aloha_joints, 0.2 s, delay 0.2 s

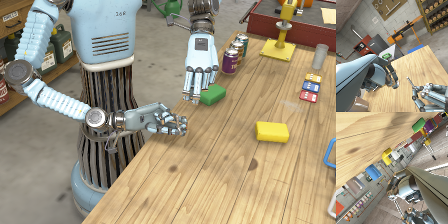R joints 46 41 -54 80 6 22 -50, 646 17 155, 96 19 21, -18 98 -8, 0, tips 16 84 124, 26 100 127, 6 96 125, -10 65 58, -21 63 51. L joints 109 57 -96 86 -88 39 -150, 655 46 282, -3 1 -100, -87 48 3, 5, tips 16 -78 126, 26 -98 128, 6 -100 127, -9 -64 58, -22 -63 51. Torso joints 426. Camera 1307 -370 806, -70 37 -61, 44 90 4
[1.900, 0.987, -1.682, 1.510, -1.537, 0.674, -2.615, 0.04, 0.016, -0.078, 0.126, 0.026, -0.098, 0.128, 0.006, -0.100, 0.127, -0.009, -0.064, 0.058, -0.022, -0.063, 0.051, 0.805, 0.710, -0.939, 1.405, 0.109, 0.385, -0.874, 0.00, 0.016, 0.084, 0.124, 0.026, 0.100, 0.127, 0.006, 0.096, 0.125, -0.010, 0.065, 0.058, -0.021, 0.063, 0.051, 0.426]

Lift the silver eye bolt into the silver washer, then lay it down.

[1.896, 0.919, -1.673, 1.458, -1.541, 0.677, -2.609, 0.00, 0.017, -0.083, 0.125, 0.025, -0.093, 0.126, 0.007, -0.099, 0.127, -0.010, -0.063, 0.059, -0.022, -0.063, 0.050, 0.848, 0.663, -0.939, 1.233, 0.028, 0.590, -0.967, 0.00, 0.018, 0.089, 0.123, 0.024, 0.092, 0.125, 0.006, 0.095, 0.125, -0.010, 0.065, 0.058, -0.022, 0.062, 0.052, 0.426]
